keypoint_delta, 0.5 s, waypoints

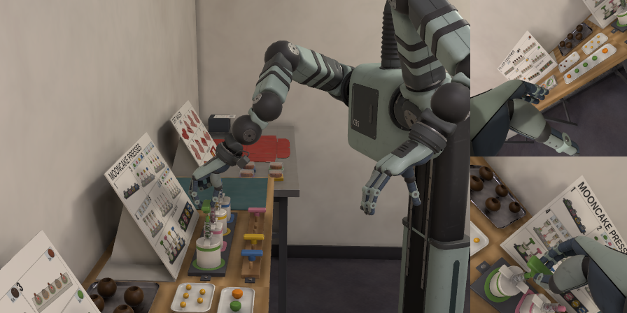R -75 467 1288, 0 100 0, -100 0 9, 15, tips 12 26 104, 19 53 106, 5 54 105, -9 36 46. L 271 352 954, 0 100 0, 97 0 25, 81, tips 13 10 103, 18 -89 104, 3 -89 105, -11 -90 102. Base. Camera 625, 0 26 96, 100 2 0

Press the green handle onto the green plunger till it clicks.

R499510504489500496518500494t503526489i498485494m499488494r500500500 L500500500500500500500500500 B500500500
